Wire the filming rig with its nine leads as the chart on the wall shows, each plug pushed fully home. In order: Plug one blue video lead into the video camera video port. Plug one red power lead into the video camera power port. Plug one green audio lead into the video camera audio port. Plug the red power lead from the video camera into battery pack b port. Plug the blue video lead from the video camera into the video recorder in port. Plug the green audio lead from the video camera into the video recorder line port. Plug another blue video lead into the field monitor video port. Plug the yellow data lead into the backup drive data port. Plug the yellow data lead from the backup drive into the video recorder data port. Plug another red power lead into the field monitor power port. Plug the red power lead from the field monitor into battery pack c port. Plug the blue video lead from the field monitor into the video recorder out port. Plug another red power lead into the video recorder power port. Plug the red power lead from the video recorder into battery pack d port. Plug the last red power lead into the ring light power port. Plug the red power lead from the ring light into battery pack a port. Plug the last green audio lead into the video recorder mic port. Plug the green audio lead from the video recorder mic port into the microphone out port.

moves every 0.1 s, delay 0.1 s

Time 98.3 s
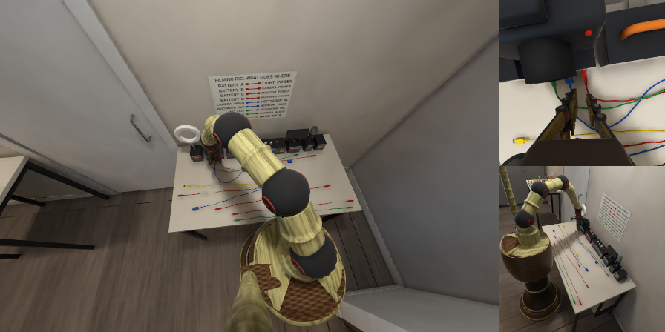C561 R451742390500600510600501497019e492592328 E494561

R563496498498515499500
R563496500498515499500
R563497503499515500500
R564498505499515500500
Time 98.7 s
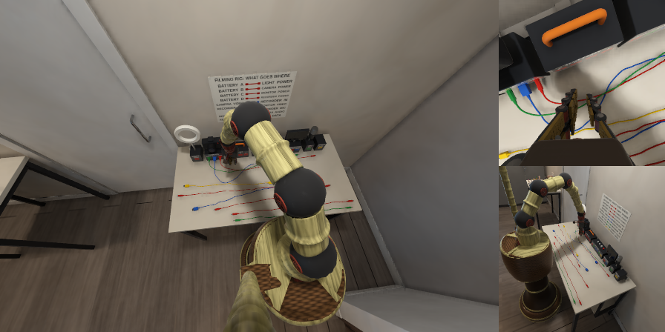C561 R477741389502600508597500475019e505585330 E494561

R564498506499515500500
R563498507499515499500
R563499506499515499500
R563498506500515499500
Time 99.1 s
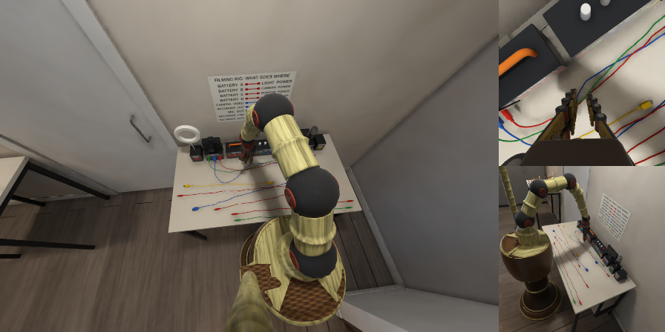C561 R503741392502600506589501454019e520583334 E494561

R563498506500516500500
R563498506500515500500
R563498506499515500500
R563498507499515499500
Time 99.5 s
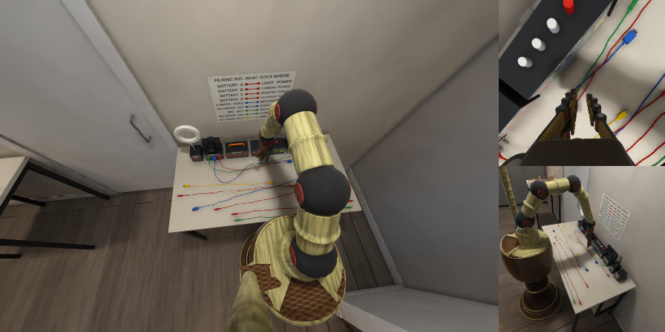C561 R529741394503600505576501435019e535582337 E494561

R563498507500515499500
R563498507500515500500
R562498507500515500500
R561499507500515500500
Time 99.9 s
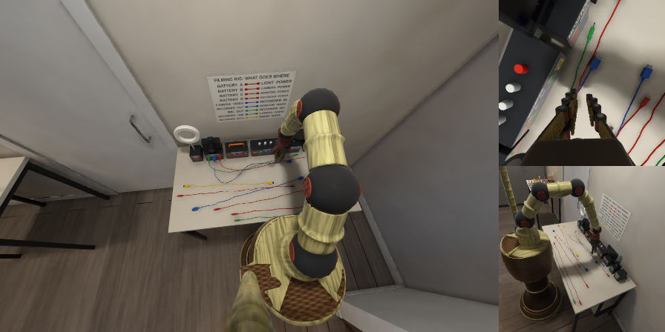C561 R555741397503600503560501420019e551583338 E494561

R559499508499515500500
R558499509500514499500
R556498510500513499500
R554499510500513500500
